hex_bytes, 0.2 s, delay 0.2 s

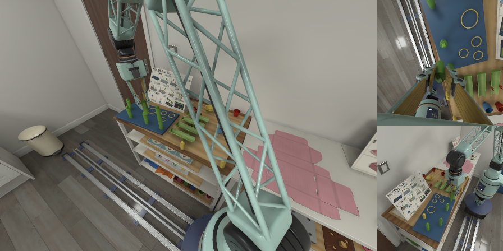R -276 435 656, 11 98 -14, 79 0 62, 26. Base. Head -20 43. Camera 666, 0 68 73, 100 0 0

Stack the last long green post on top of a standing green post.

8F28017EC800800800E1C800800800800800
